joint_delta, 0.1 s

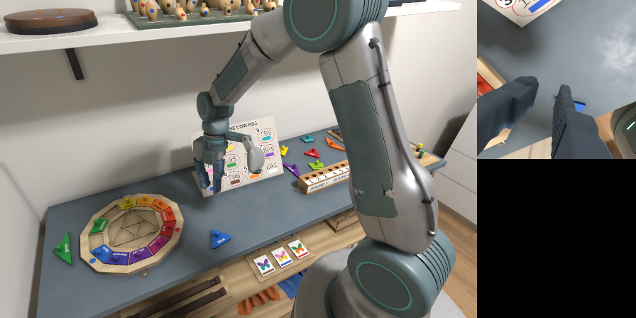R joints 8 25 111 11 50 -124, 502 -28 930, -9 15 -98, -95 -32 3, 22. Torso joints 145. Base. Camera 68 364 1467, 53 -61 -59, -75 -66 1

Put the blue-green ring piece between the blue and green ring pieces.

R585488511514498550500 B500500500
